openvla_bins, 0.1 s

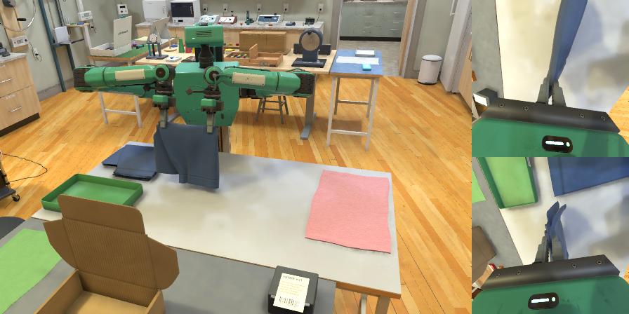R -296 -134 1512, -6 97 23, 29 -20 93, 8. L -99 -109 1450, -5 97 23, 30 -20 93, 7. Base. Camera 854, -3 -88 -47

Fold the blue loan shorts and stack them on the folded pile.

123 121 126 121 127 130 13 122 121 125 123 128 129 15 128 128 128
